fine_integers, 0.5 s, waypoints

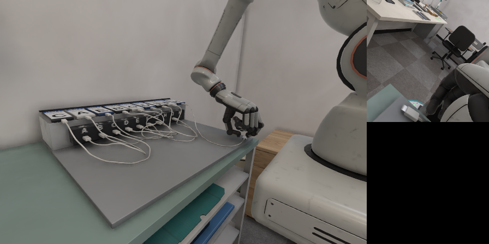R 353 -212 26, -17 -2 -99, -97 -19 17, 4, tips 25 49 155, 25 86 157, 9 61 105, -14 57 94, -31 56 85. Base. Camera 123 427 254, 62 -74 -27, -76 -65 5
35272,-21160,2569,23274,-19166,-1797,360,2478,4871,15457,2511,8578,15702,896,6143,10504,-1403,5707,9405,-3058,5585,8466,0,0,0

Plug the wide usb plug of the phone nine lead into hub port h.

35153,-21287,350,23292,-19075,-1717,377,2460,4821,15451,2506,8621,15670,880,6208,10508,-1416,5744,9347,-3029,5586,8482,-1,34,1
